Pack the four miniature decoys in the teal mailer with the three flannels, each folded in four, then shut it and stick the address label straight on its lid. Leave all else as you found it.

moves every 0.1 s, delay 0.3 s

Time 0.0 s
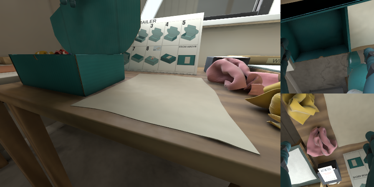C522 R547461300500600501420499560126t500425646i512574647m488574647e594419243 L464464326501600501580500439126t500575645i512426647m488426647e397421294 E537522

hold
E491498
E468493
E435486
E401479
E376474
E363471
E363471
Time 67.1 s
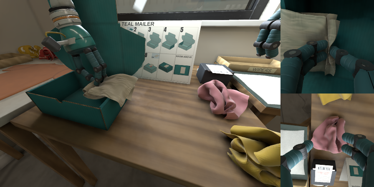C535 R582512310500600500401500512050t500466646i512533646m488533647e633449255 L466538325524597493407525528001t500512646i512494646m488493646e395470283 E500535

L482518505499500497500
L484518505499500498500
L486518505500500498500
L487516504
L490512502500500499500
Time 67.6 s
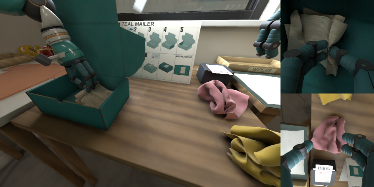C535 R582512310500600500401500512050t500466646i512533646m488533647e633449255 L456546328530595491409532527001t500511646i512493646m488493646e390474278 E500535

L494508501
L497504501
hold
hold
hold
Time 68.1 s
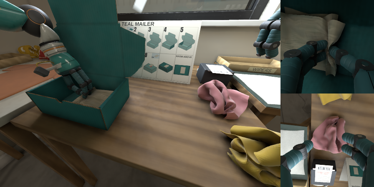C535 R582512310500600500401500512050t500466646i512533646m488533647e633449255 L450554329533594491410534527001t500511646i512493646m488493646e389478276 E500535

L498500500500500501500
L496501501501500503500
L494501502501500505500
L493501502502500506500
L493501501502500506500
L494501501501500505500
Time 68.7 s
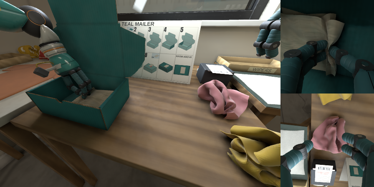C535 R582512310500600500401500512050t500466646i512533646m488533647e633449255 L449554330531595491409532527001t500511646i512493646m488493646e389478277 E500535

L495501501501500504500
L496501501501500503500
L498501500
hold
hold
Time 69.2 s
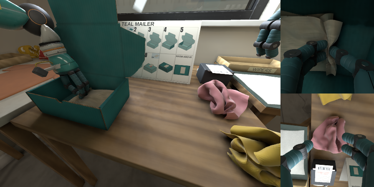C535 R582512310500600500401500512050t500466646i512533646m488533647e633449255 L445555331521597494407522528001t500512646i512493646m488493646e389476277 E500535

Lt500480489i500514493m500513493
Lt500491495i500504497m500503497
Lt500504499i500492500m500492500
Lt500509500i500488501m500489501
Lt500510500i500487501m500488501
Lt500507501m500492501
Lt500502500i500497500m500497500
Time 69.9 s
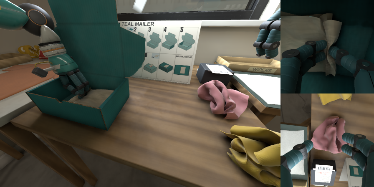C535 R582512310500600500401500512050t500466646i512533646m488533647e633449255 L445555331520598494406521528005t500513645i512491646m488490645e389476277 E500535

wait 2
Lt500496499i500503499m500502499
Lt500493498i500505499m500504499
Lm500504499
hold
Lt500505502i500497501m500498501
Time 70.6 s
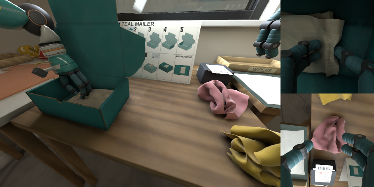C535 R582512310500600500401500512050t500466646i512533646m488533647e633449255 L445555331520598494406521528020t500519645i512482646m488481646e389476277 E500535

L500499500500500501500
L499494500501500502500
L499487500501500503500m500498501
L499478500501500505500
L500473499502500507500e501480504
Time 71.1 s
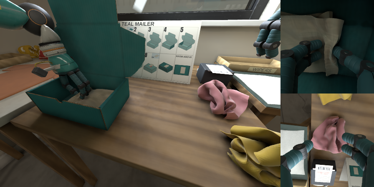C535 R582512310500600500401500512050t500466646i512533646m488533647e633449255 L445555331519598494406520528019t500519645i512482646m488482646e389476277 E500535

L502470498503501508500
L504470497502502507500
L506470496502502506500
L507472494501503506500t500503500i500497500m500497500
L511475492501505505500t500509500i500490500m500491500
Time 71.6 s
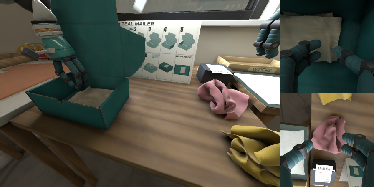C535 R581510304500600500401500513050t500466646i512533646m488533647e631448249 L444540326508600498405509531022t500520646i512482647m488481647e388467275 E500535

L515476491501507503500i500491500
L518478489500509501500
L518481488500509500500
L518483488500509500500
L516485489499508500500
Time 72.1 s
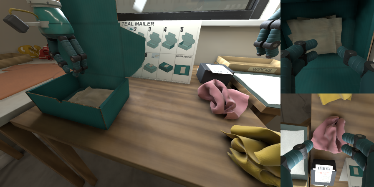C535 R581510304500600500401500513050t500466646i512533646m488533647e631447249 L450526322500600501408500540037t500527646i512474647m488474647e390459277 E500535

L513488492499506500500
L509492495500505500500
L505496497
hold
hold
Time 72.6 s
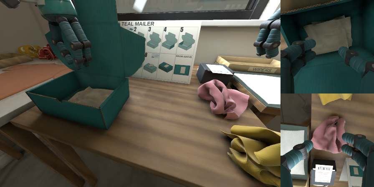C535 R581510304500600500401500513050t500466646i512533646m488533647e631448249 L458518316500600500415500552039t500529646i512472647m488472647e393456279 E500535

hold
L500503502501498501500t500507500i500493500m500493500
L501506504502496502500t500516500i500484500m500485500
L502510505503495502500t500523500i500477500m500477500
L502512506504494503500t500524500i500473500m500473500
L502512507504493503500t500520500i500477500m500477500
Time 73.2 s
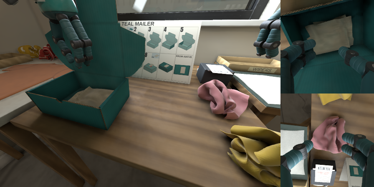C535 R580510304500600500401500513050t500466646i512533646m488533647e631447249 L459518316499600501415499553041t500530646i512471647m488471647e393455279 E500535

L502512508504492503500t500514499m500485499
L502513507504493504500t500510499
L502513507504493504500e509502506
L503513507504493503500t500503500
L503512506504494502500t500499500
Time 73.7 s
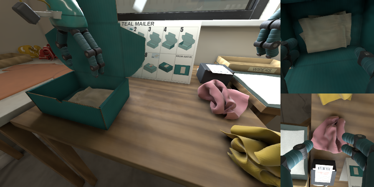C535 R581510304500600500401500513050t500466646i512533646m488533647e631447249 L459524319494600507410492542104t500560646i512439647m488439647e397458282 E500535

L503514504503495502500t500499500
L504514503503496502500
L504514501
L505514500
L505514499
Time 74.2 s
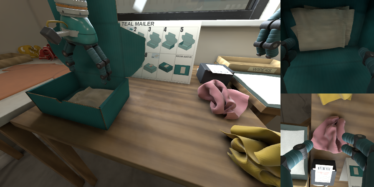C535 R582512310500600500401500512050t500466646i512533646m488533647e632449255 L462532327487598512406484529110t500564645i512437647m488437647e403462288 E500535

L505513498500500500500
L504514499
L503514499
L503515499
L502514500
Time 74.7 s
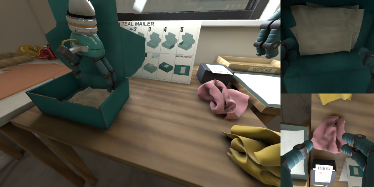C535 R582512310500600500401500512050t500466646i512533646m488533647e633449255 L464540327486598513405483527110t500564645i512437647m488437647e406466290 E500535

L500513499
L500512499
L500509500
L500506500
L500503500
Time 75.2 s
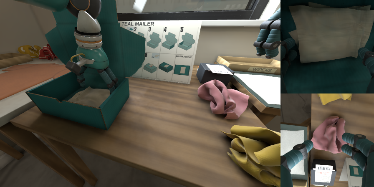C535 R582512310500600500401500512050t500466646i512533646m488533647e633449255 L465547327486598513405483527110t500564645i512437647m488437647e407471290 E500535

hold
hold
L500502500
L500505500
L500507500
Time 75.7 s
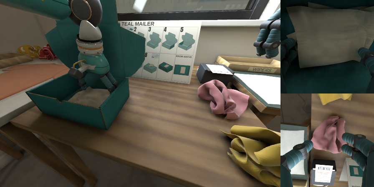C535 R582512310500600500401500512050t500466646i512533646m488533647e633449255 L465550327486598513405483527110t500564645i512437647m488437647e407472290 E500535

L500508500
L500506500
L500504500
hold
Li500500499
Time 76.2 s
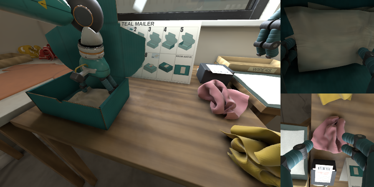C535 R582512310500600500401500512050t500466646i512533646m488533647e633449255 L466553327486598513405483527110t500564645i512437647m488437647e408474290 E500535

hold
hold
L499502497i500499500
L498501494
L497501490
L497501487e496497499
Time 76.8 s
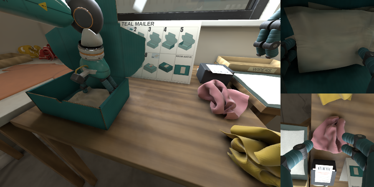C535 R582512310500600500401500512050t500466646i512533646m488533647e633449255 L466554327487598513405484527110t500564645i512438646m488437647e408475290 E500535

L497501486e496497498
L497501486e495498498
L496501487i500500501
L497502489
L498501491i500501501
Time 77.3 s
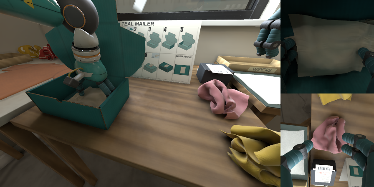C535 R581510304500600500401500513050t500466646i512533646m488533647e631447249 L464552317487598513405484528111t500564645i512436646m488437647e404472286 E500535

L498502494
hold
L499502498
Li500502500
hold
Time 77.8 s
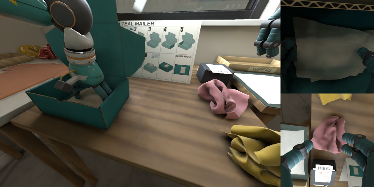C535 R581510304500600500401500513050t500466646i512533646m488533647e631447249 L463552312487598513405484528111t500564645i512436647m488437647e402472284 E500535

L499501499t500496500i500505500m500504500
L498495500t500491500i500502500m500506500
L498488501499500500500t500493501i500506501m500505501
L499479503498500498500t500499500i500504500m500503500
L498474502498500498500t500501500i500505500m500505500
L498471502498501498500t500500499i500505500m500504500
L499471501497502497500t500494500i500508500m500507500
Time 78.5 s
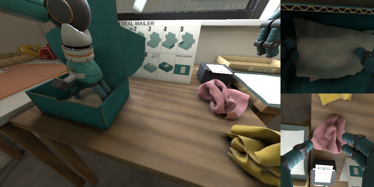C535 R580510304500600500401500513050t500466646i512533646m488533647e631447249 L462550312487598513405484528100t500558646i512439646m488441647e401470284 E500535

L500471500496504497500t500490500i500512500m500512500
L501473497496507497500t500490500i500512500
L503473495496510497500t500492500i500512500m500512500e495483496
L505474493495513496500t500494500i500505500m500505500
L507476491495514497500t500494500i500505500m500505500
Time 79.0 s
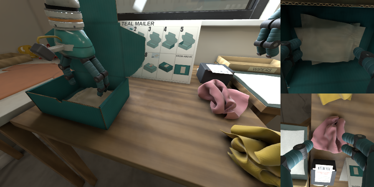C535 R581510304500600500401500513050t500466646i512533646m488533647e631447249 L462535313492599508406490532087t500554645i512449647m488449647e397463282 E500535

L507480490496514498500t500493500i500507500m500507500
L507483490498515498500t500492500i500511500m500511500
L508485489498515499500t500489500i500505500m500505500
L509489488499515499500t500494500i500505500m500505500
L510490489499515500500t500495500i500503500m500503500
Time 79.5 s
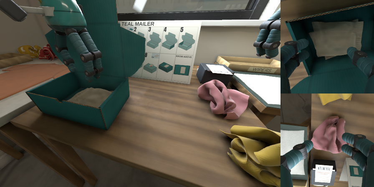C535 R582512310500600500401500512050t500466646i512533646m488533647e633449255 L465523313498600502415498552065t500543645i512461647m488461647e397457284 E500535

L509491489499515500500i500502500
L509491488500516500500t500491499i500507499m500507499
L509492488500516500500t500497500i500502500m500502500
L509492489500515500500t500492499i500507499m500506499
L508492490500514500500t500502500i500498500m500498500
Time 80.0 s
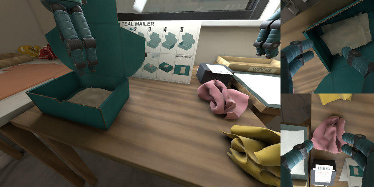C535 R582512310500600500401500512050t500466646i512533646m488533647e633449255 L470517307500600500433500574048t500534646i512469647m488469647e398455285 E500535

L507493490499512500500
L506495493499509500500
L504496495500506500500
L502498498500503500500
hold
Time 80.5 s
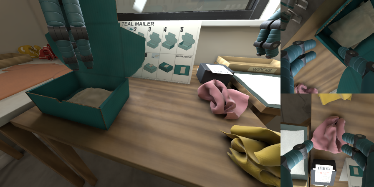C535 R582512310500600500401500512050t500466646i512533646m488533647e633449255 L474513301500600500455500589040t500529645i512472646m488472646e401453287 E500535

L500500500
hold
R500500500500499500500t500504500i500496501m500496500
R499502500500496500500t500512500i500489501m500488500
R499505499500492500500t500512500i500488500m500488500
R498508498500487500500t500505500i500495500m500496500
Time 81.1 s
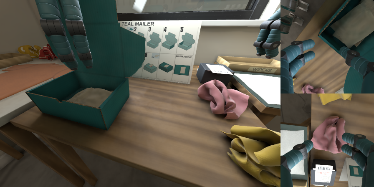C535 R582512310500600500401500512050t500466646i512533646m488533647e633449255 L475511300500600500460500592043t500531645i512470646m488470646e402453287 E500535

R498509498500483500500t500507498i500494498m500494498
R498509498500482500500t500503500i500496500m500496500
R498510498500481501500t500507498i500495499m500494499
R498510498500481501500t500513495i500490497m500490497
R498509498500482500500t500502500i500499500m500499500
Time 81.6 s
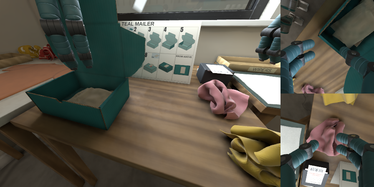C535 R581514309500600500400500493030t500477645i512523647m488523647e633450256 L475511300500600500460500592043t500531645i512470646m488470646e402453287 E500535

R498509498500482500500t500505499i500495499m500495499
R497510498500482500500t500492503i500504502m500504502
R497510498500482500500t500494502
R498510497500482500500
R498509497500482500500e500499500
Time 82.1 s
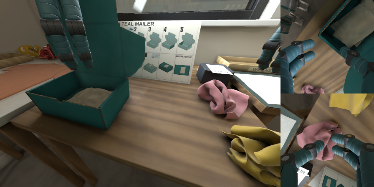C535 R580520308500600500408500460014t500486643i512516645m488516645e633452256 L475511300500600500460500592043t500531645i512470646m488470646e402453287 E500535

R498510498501482500500
R498510499501482500500
R498511497500482500500
R498510498500481501500
R498512498500481501500
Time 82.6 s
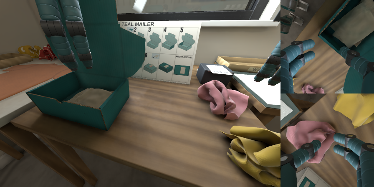C535 R578525307500600500427500431022t500480645i512519646m488518646e632454257 L475512300500600500460500592043t500531645i512470646m488470646e402453287 E500535

R498512498500482500500
R498513498500482500500
R498515498500482500500
R498517498500482500500
R498520499500482500500
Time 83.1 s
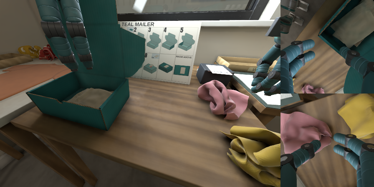C535 R577531306500600500455500411022t500480645i512519646m488519646e632457258 L475512299500600500460500592043t500531645i512470646m488470646e402453287 E500535

R497522499500482500500
R497522499500483500500
R498519499500486500500
R499514499501489500500
R500510499501493500500
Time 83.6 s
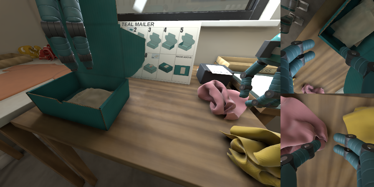C535 R576541305500600500488500401022t500480645i512519646m488519646e632462260 L475512300500600500460500592043t500531645i512470646m488470646e402453287 E500535

R499505500500496500500
hold
R500500500
hold
hold
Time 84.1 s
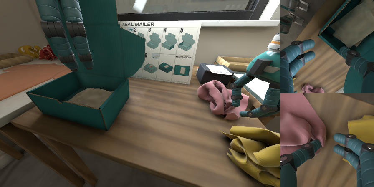C535 R576548304500600500506500400022t500480645i512519646m488519646e631465261 L475512299500600500460500592043t500531645i512470646m488470646e402453287 E500535

R500503500
R499506501
R499509501
R499512501e498503504
R499513501
R499512501
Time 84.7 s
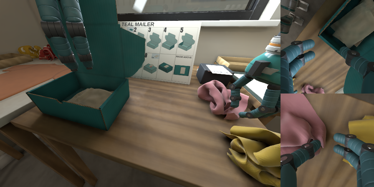C535 R575550304500600500506500400022t500480645i512519646m488519646e631466261 L475512300500600500460500592043t500531645i512470646m488470646e402453287 E500535

R499511501
R499511500
R500508500
R500505500
hold
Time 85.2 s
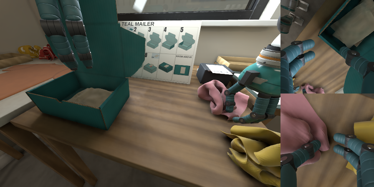C535 R575556305500600500506500400022t500480645i512519646m488519646e629469263 L475512300500600500460500592043t500531645i512470646m488470646e402453287 E500535

hold
hold
Rt500504500i500495500m500495500
hold
Rt500505500
Rt500505500i500495500m500495500
